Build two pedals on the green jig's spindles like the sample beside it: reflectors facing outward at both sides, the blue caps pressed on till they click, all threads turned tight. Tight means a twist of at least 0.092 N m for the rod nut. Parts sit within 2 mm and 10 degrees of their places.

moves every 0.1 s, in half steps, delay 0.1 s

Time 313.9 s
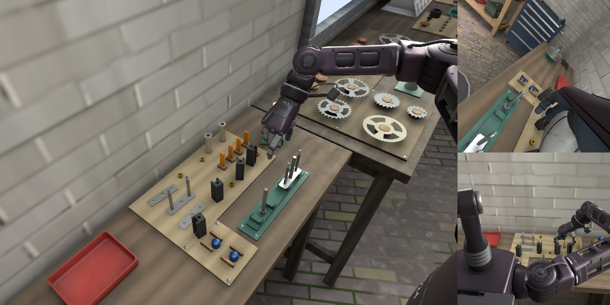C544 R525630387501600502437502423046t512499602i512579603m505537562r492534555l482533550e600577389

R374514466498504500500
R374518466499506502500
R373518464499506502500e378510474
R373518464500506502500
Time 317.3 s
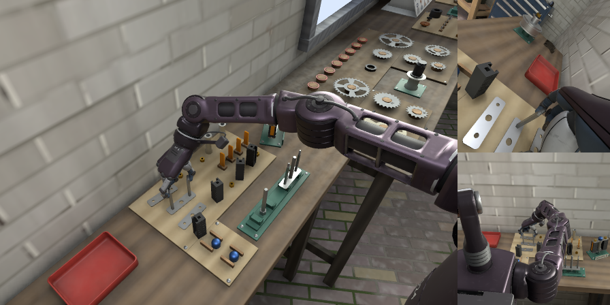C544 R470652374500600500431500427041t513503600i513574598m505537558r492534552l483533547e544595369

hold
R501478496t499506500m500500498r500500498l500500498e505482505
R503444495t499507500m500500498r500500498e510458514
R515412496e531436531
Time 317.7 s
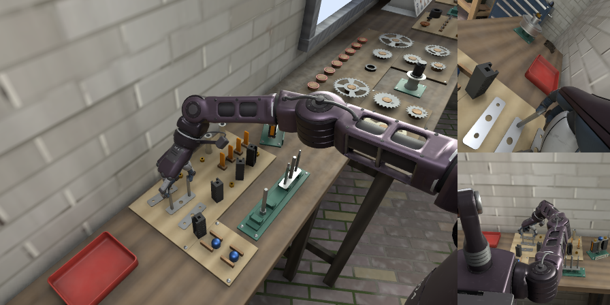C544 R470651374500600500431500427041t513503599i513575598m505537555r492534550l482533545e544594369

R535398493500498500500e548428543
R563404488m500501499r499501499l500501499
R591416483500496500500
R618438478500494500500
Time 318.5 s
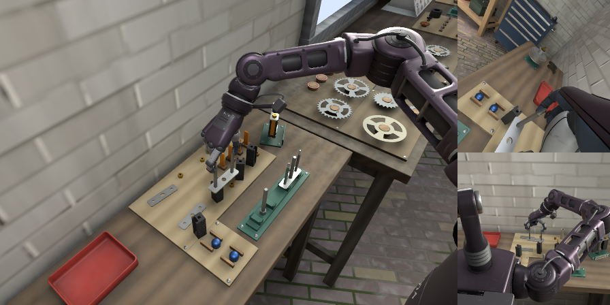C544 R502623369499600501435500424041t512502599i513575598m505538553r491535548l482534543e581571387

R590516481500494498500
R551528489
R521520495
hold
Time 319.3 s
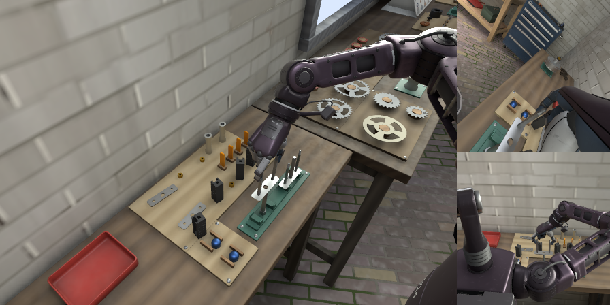C544 R522626365500600500438500422041t513503599i513575598m505538553r491535547l482535543e600573389

R500508498504500499500
R499510496
R500510498
R501510498
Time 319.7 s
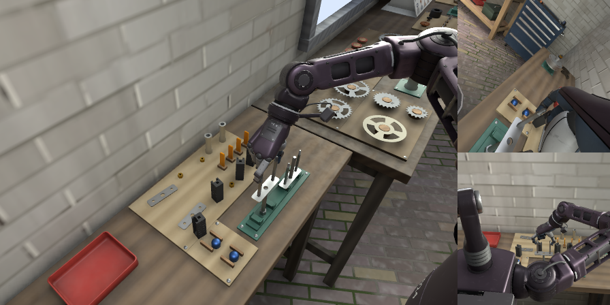C544 R522627365500600502438502422041t513503599i513575598m505538553r491535547l482535543e599573389

R501508498
hold
hold
hold
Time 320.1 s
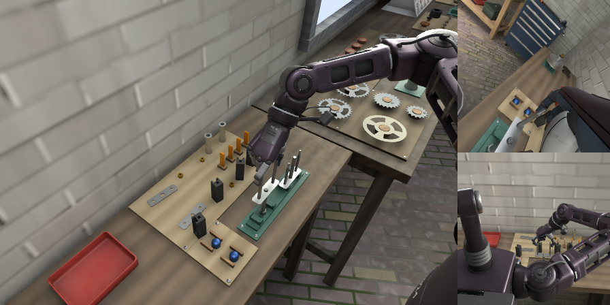C544 R522629365501600502438502422041t513503599i513575598m505538553r491535547l482535543e599574389

R500526498
R500554498
R500572498500500498500e488524503
R498572499e484522502
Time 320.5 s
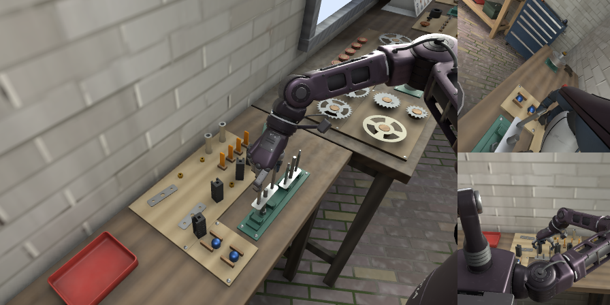C544 R522636365501600502438502422041t513503599i513575598m505538553r491535547l482535543e598576389

R499560496500500498500
R499544496t501506500i501494500r500501500
R501524498t500502500i500498500
Rt500499501i500501501r500499500
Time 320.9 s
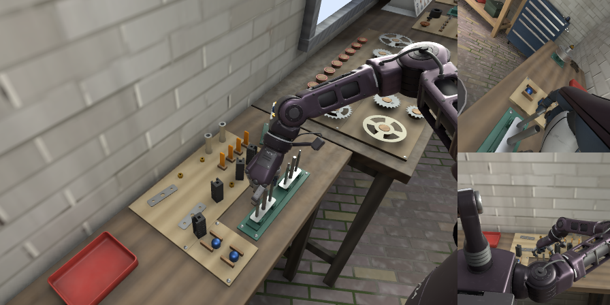C544 R522647365502600501438502422041t513502599i513575598m505538553r492536547l482535543e595581390

Rt500497504i500503504r500499500
Rt502498504
Rt500499503i500502504
Rt499500500i500501502m500499504r500500502l500499503
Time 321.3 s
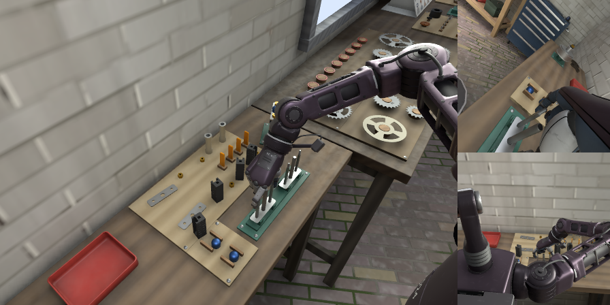C544 R522648365502600501438502422046t514499603i513578602m505538553r492535547l482535543e595581390

Rt499500499i500501501m500498506r500499505
Rm500499506r500499504l500499505
Rm500500505
Rm500500504r500500502
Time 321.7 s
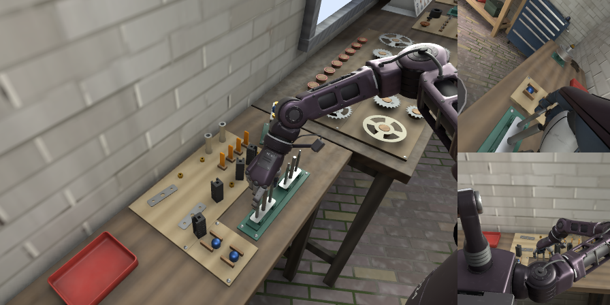C544 R522648365502600501438502422046t513499602i513579603m505536559r492534551l482533547e595581390

Rl500500501
R499482496t500492501i500508501r500500502l500500501
R499452496t501491501r500500502
R512438489t500493501i500507500l501500501
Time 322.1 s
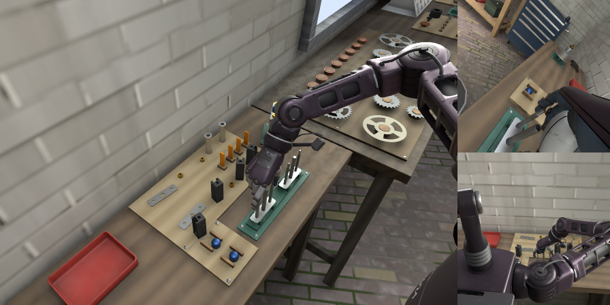C544 R522646365502600501438502422053t513495603i512585604m505536562r492534553l481533549e596581390

R530446474t500496500r500500502l501499501
R538484470r500500501l501500501
R526528479l500500501e516506500
R512548489e502510501
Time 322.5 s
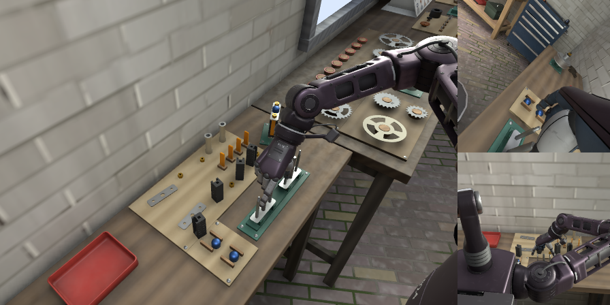C544 R527638361501600502438502422061t513489603i512589604m505536562r492534555l482533550e601577389

Re496508501
R499510496
hold
hold
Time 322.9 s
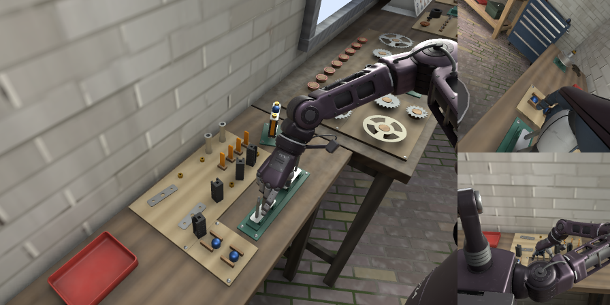C544 R528644361502600501438502422061t513489603i512589604m505536562r492534555l482533550e601579390

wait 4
Ri501500500m500500501
Ri502500500m500501510
Ri505501500m499512528
Ri506501500m499537539
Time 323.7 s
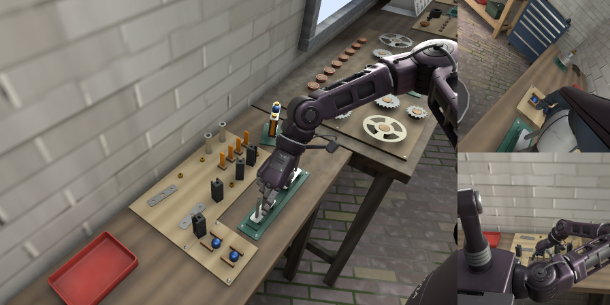C544 R528644361502600501438502422061t513489603i513589604m505536565r492534555l482533550e601579390

Rm500549531
Rm501536514
Rm501522502
hold
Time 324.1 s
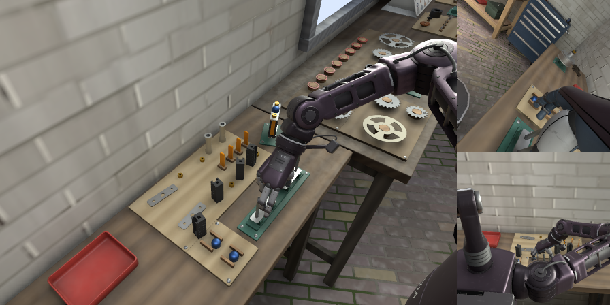C544 R528644361502600501438502422081t513489603i519589604m504580606r492534555l482533550e601579390

hold
R495466505500508500500t500512502i501483502m500489500
R489438513498520499500
R478444528498540499500t500514501i500486501m500489500
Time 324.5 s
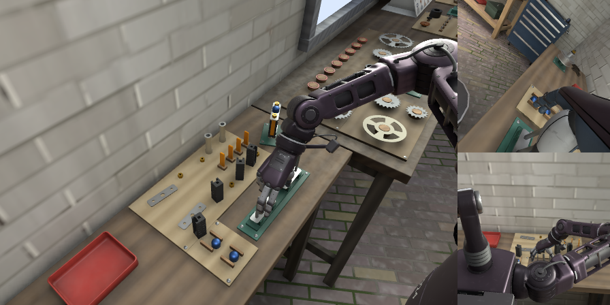C544 R527642361502600501436502423081t513492604i520586605m505586606r492534555l482533550e602578390

R468474543498556499500t500510500i500490500m500489500e505478497
R462496553498568499500t500509500i500490500m500488500
R459502556495572497500t500510500i500491500m500488500
R460506554496570499500t500509500m500495500
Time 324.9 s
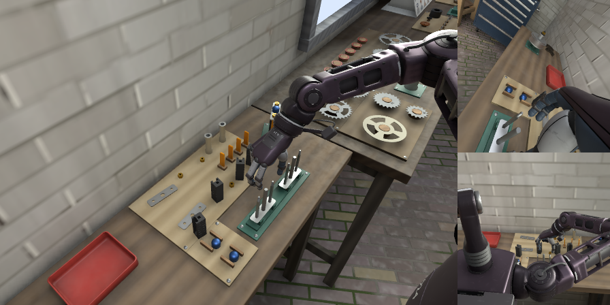C544 R522635369503600498414502450049t513507605i520567606m505570606r492534555l482533550e603574389

R461506556496572499500t500498499e485494500
R463506555496572501500t500503499i500496499m500496499r500500499l500500499e486504502
R460506554496572501500t500503500i500500499m500498500r500500501l500499500e482510503
R460506554496572501500t500505500i500499500m500498500r500500499e471504501
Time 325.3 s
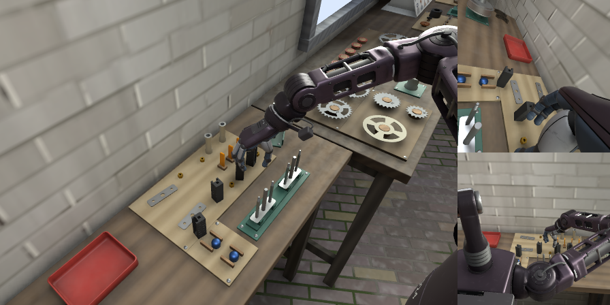C544 R514636381502600493400502497038t513512605i520561606m505564605r492534555l482533550e600572389

R461506556498572500500i500502500r500500501
R463506555499570502500
R462506553499572504500i500501500l500501500
R462506553499572504500
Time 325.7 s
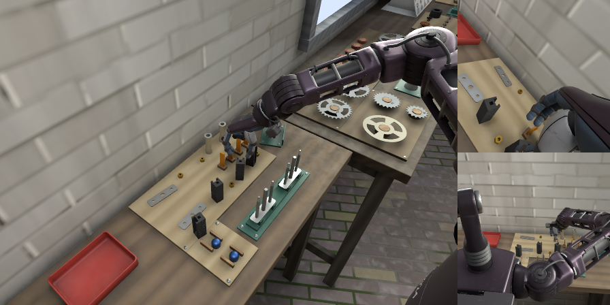C544 R507637392497600491410502544033t513516605i520562605m505562605r492534556l482532550e593573389

R462506553499572502500e442504492
R462506553499572502500e433504488
R462506553499572504500e428508485
R462506553499572504500e427514482
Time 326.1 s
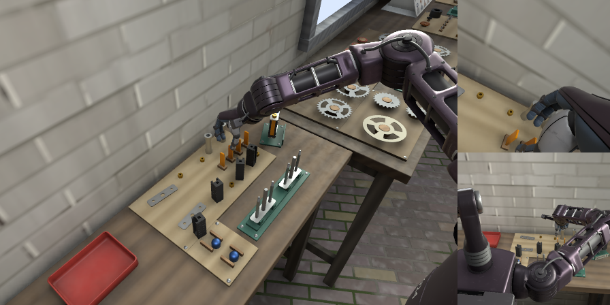C544 R499639403490599492442501581033t513517605i520562605m505562605r492534556l482533550e582574388

R462506553501572504500e421518475
R462508551501570504500e415524468
R462510547501568504500e413530460
R472522536501554504500e422532462
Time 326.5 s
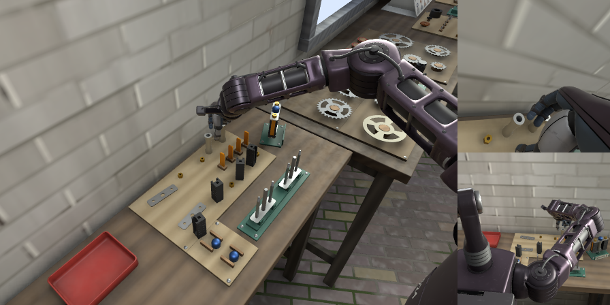C544 R491640415484599497487501599033t513517605i520562605m505562605r492534556l482533550e566578383

R483536521502536501500e444538469
R494530510e471526483
R500514500502506500500e486514493
R501500498
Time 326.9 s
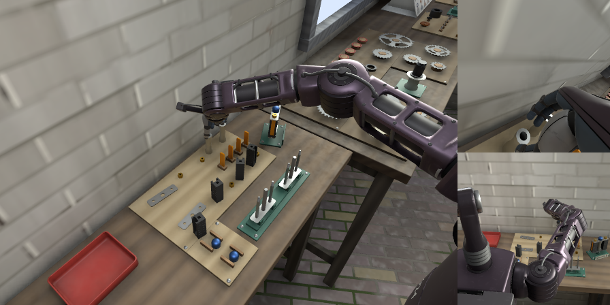C544 R487646421483598502515500599033t513517605i520562605m505562605r492534556l482533550e554584377

hold
hold
R500504498
R499512496
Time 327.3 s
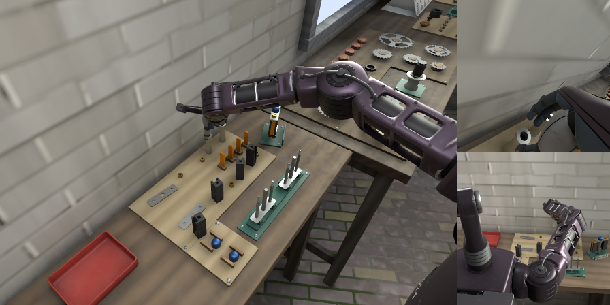C544 R487646421483598503515500599033t513517605i520562605m505562605r492534556l482533550e554584377

R499524496
R499528496
R501522498
hold
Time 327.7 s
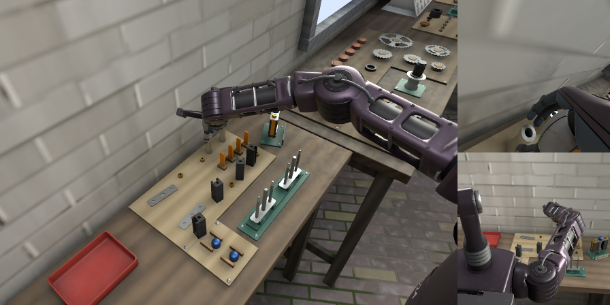C544 R487650421483599503515500599033t513517605i520562605m505562605r492534556l482533550e553587376

hold
Rt500505500i500495500m501495500
hold
Rt500505500i500495500m500495500
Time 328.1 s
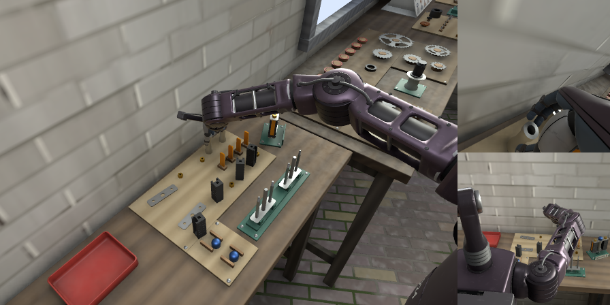C544 R487651421483598503515500599028t513519605i520560605m505560605r492534556l482533550e553588376

R499498496t500504500i500495500m500495500
Rt500504500i500495500m500495500
Rt500504500i500495500m500494500
Rt500504500i500495500m500497500
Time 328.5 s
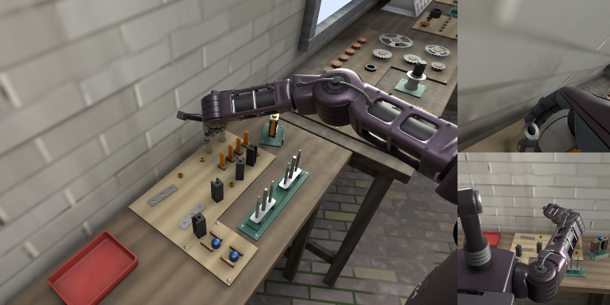C544 R487651421483598503515500599019t513523605i520554605m505554606r492534556l482533550e553588376

Rt499499500i500495500m500500499
Rt500503499i500499500m500497499
Rt500508498i499498499m500495498r500500499l501500499
Rt501512497i499497498m500494498r500500497l501500498
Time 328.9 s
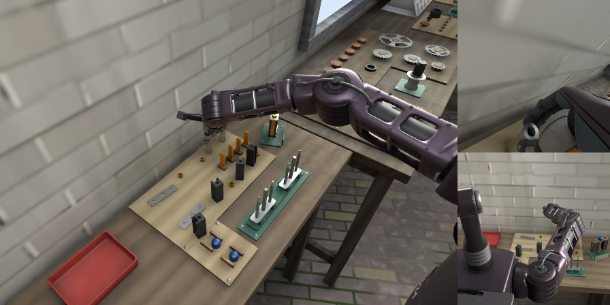C544 R487651421483598503515500599017t513523605i520551606m506553605r492534556l482533550e553588376

hold
Ri499496499m499494498l501500498
Rr500500498l500500498
Rr500500498
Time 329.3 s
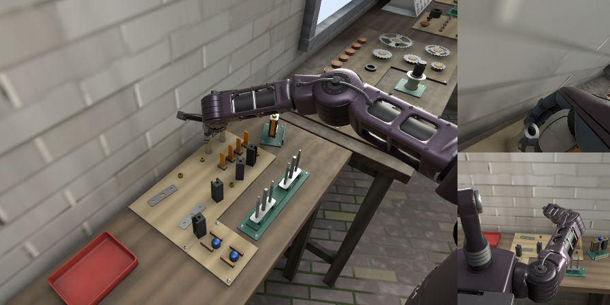C544 R487651421483598503515500599015t513525605i520551605m506552606r492534553l483533548e553588376

Rr500500498l500500498
Rt500511497r500500498
Rr500500498l500500498
R501480498r500500498
R501450498
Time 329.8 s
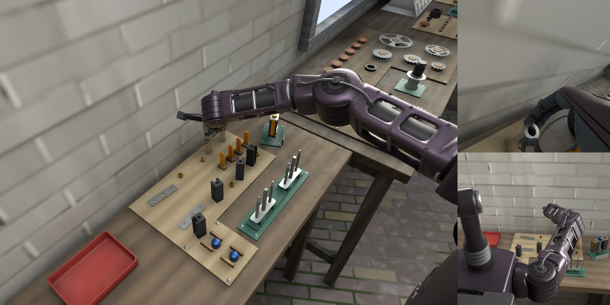C544 R487651421483598503515500599015t513525605i520551605m505552606r492533550l482533545e553588376

R509422485500492500500i500495498r500501498l500501498
R522412463500482500500e555430527
R542420438500466500500
R560442410500452500500
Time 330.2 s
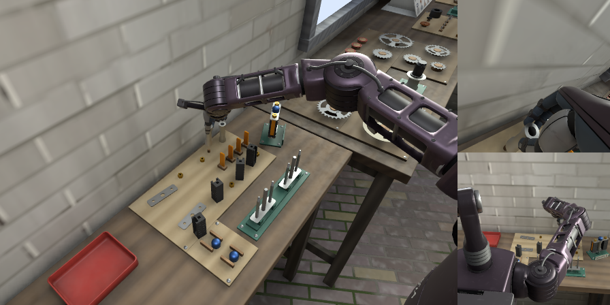C544 R489637417482598502507499600014t513525604i520551605m505552606r492534548l482534543e564575382

R572460393500442500500i499496499m500493497r499501499l500501500
R575466384500438498500e612466527
R575468384498438499500e603474517
R575470382498436499500e600482511
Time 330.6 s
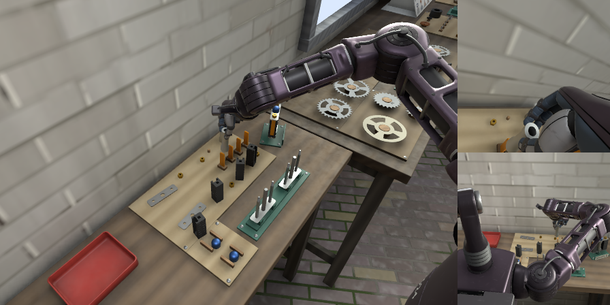C544 R503628396483598496469499595014t513525605i520551605m505552606r491535547l482535543e585568387

R575470382498436499500e597488506
R573470384500436500500
R565484399500444500500
R547510424500460498500
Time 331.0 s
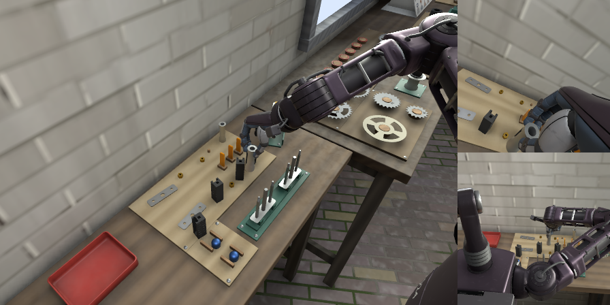C544 R516623376486598490436499577014t513525605i520551605m505552606r491535547l482535543e599566388

R525522454498476499500
R509518479
hold
R500500498
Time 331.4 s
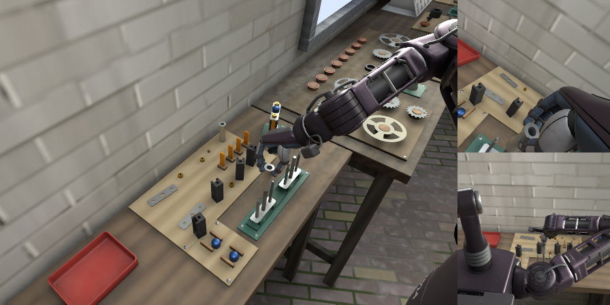C544 R522625365488598487422499563014t513525605i520551605m505552606r491535547l482535543e605569388

hold
hold
R497502497503500497500
R497504497507500494500
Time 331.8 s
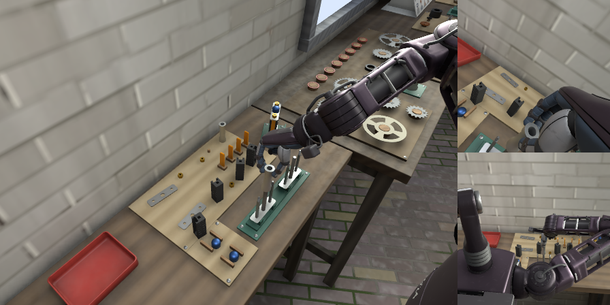C544 R522625365488598487422499562014t513525605i520551605m505552606r491535547l482535543e605569388

R497508497
R500510498
R500512498
R500510498
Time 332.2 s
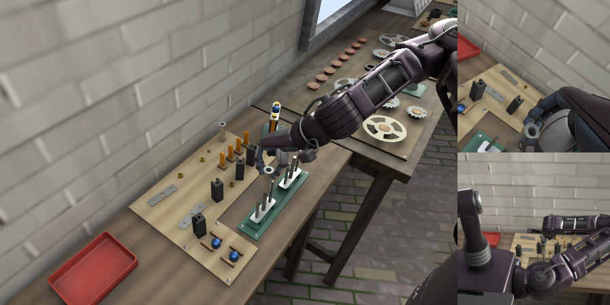C544 R522627365491599490422499562014t513525605i520551605m505552606r491535547l482535543e602569388

R500506498
R500502498
hold
hold
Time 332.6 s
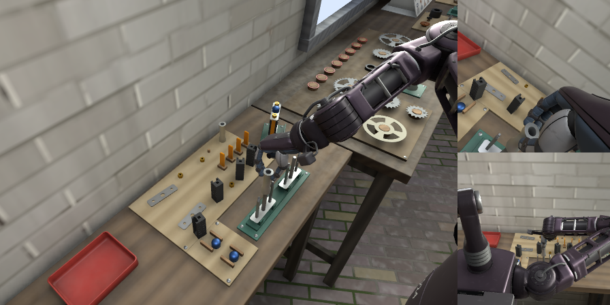C544 R522629365491599489422500562014t513525605i520551605m505552606r491535547l482535543e602570388

R500526498
R500552498e486520503
R500570498
R500568498
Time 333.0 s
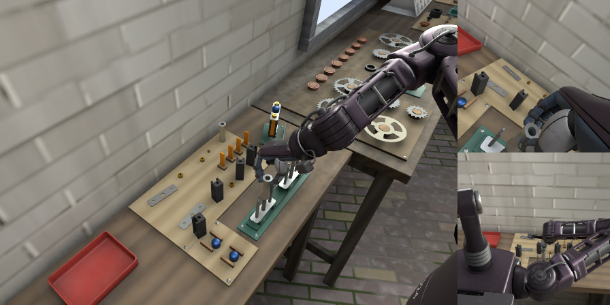C544 R522635365491599489422500562014t513525605i520551605m505552606r491535547l482535543e601572389

R500560498
R500544498t501509498i499497499m500495499r500501500
R500522498t500503500i500499500m500498500
Rt500499500i500501500m500501500r500499500
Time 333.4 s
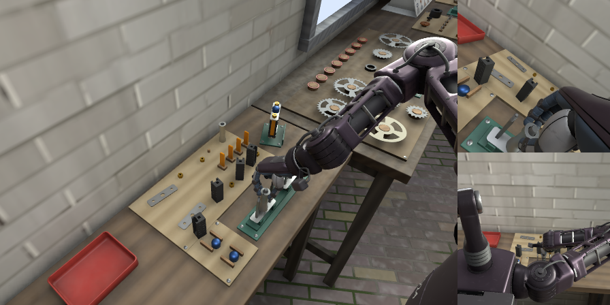C544 R522646365491599489422500562015t513524605i520551605m505552606r491536547l482535543e598578390

Rt500497500i500503500m500503500r500499500
Rt500495500i500505500m500505500
hold
Rt500499500i500504500m500504500r500500502l500499502
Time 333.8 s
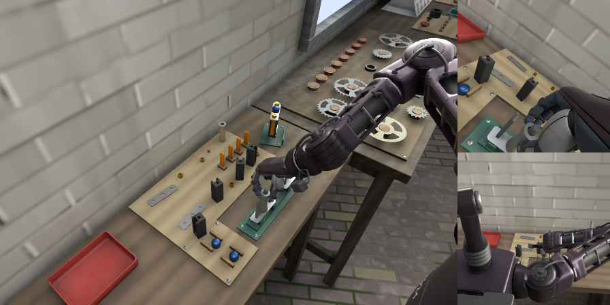C544 R522646365491599489422499562024t513520605i520555605m505557606r491535547l482535543e598579390

R501500496i500503500m500502499r500499503
Rl501498504
Rr500499505l500500503
Rl500500503
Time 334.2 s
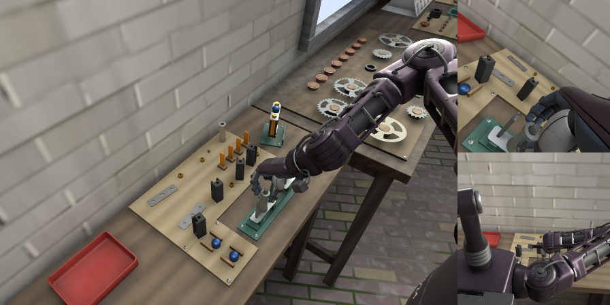C544 R522646365491599489422499562026t513520605i520558605m505559605r491534550l482533546e598579390

Rl500500502
Rr500500502
hold
Rl500500501
hold
R498484499t500496500i500504500m500503500
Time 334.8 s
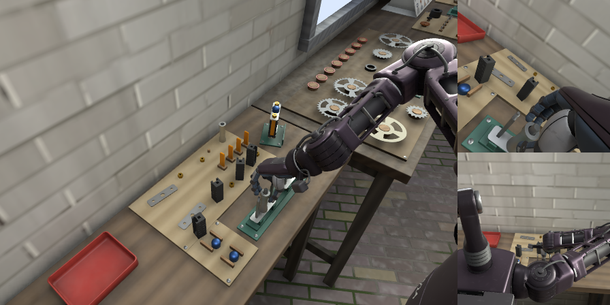C544 R522646365491599489422499562026t513520605i520558605m505559605r491533555l482533549e598579390

R498454500l501500501
R495430512500506500500l501499501e515456494
R489418530500514500500
R478434557500526500500
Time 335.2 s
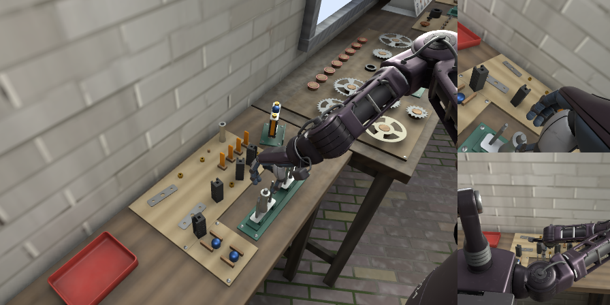C544 R521635368490599490425500566033t513517605i520562605m505562605r492533555l482533550e600572389

R465466588500538500500
R458498608500548500500
R454516617498554500500e452506500
R454522617499554502500e444506498
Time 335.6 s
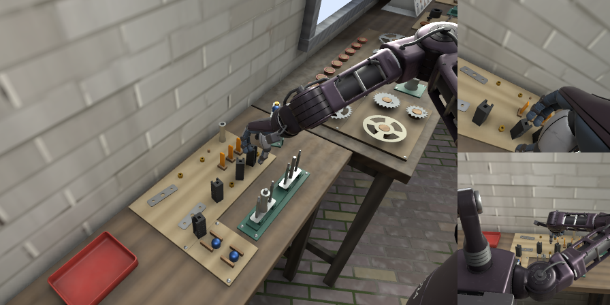C544 R515631385488599492444500583033t513516605i520562605m505562605r492533555l482533550e598570389

R454524617500554502500
R456524617502554501500
R456524617502554501500
R454524617502554501500
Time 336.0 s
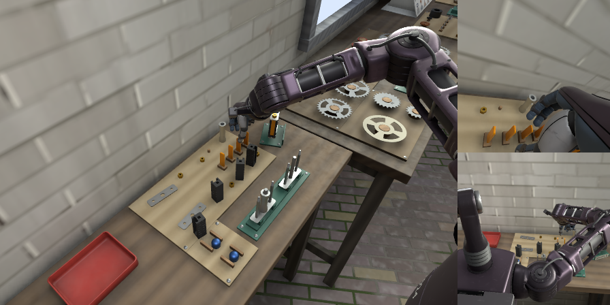C544 R506636409485599495477501597033t513516605i520562605m505562605r492533555l482533550e586572388

R455524615503552503500e401538476
R461528597503544503500e403542469
R475540564502530501500
R488542532502518501500
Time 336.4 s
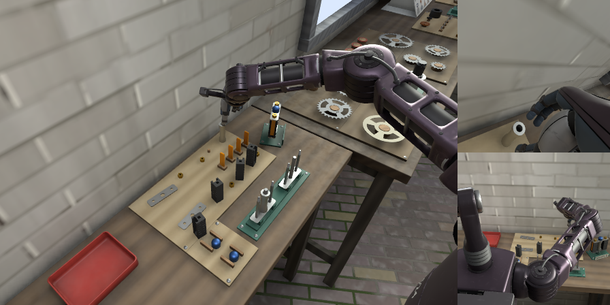C544 R498641431483599500510501600033t513516605i520562605m505562605r492533555l482533550e567579384

R497526511
hold
hold
hold
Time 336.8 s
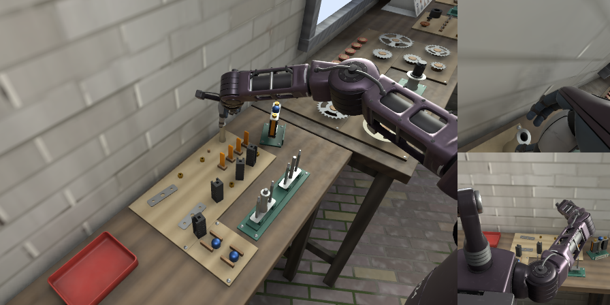C544 R497646434483598502515501599033t513516605i520562605m505562605r492533555l482533550e561585381

R499504496
R499512496
R499522496
R501530498
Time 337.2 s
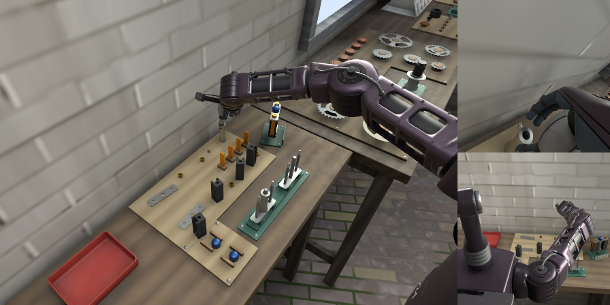C544 R497648434483598502515500599033t513516605i520562605m505562605r492533555l482533550e561586381

R501522498
R501508498
hold
Rt500507500i500495500m500495500
hold
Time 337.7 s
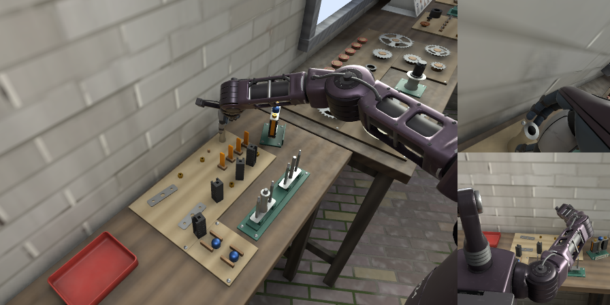C544 R497651434483598502515500599033t513516605i520562605m505562605r492533555l482533550e560588381

Rt500507500i500495500m500495500
Rt500506500i500495500m500495500
Rt500505500i500495500m500495500
Rt500505500i500495500m500495500
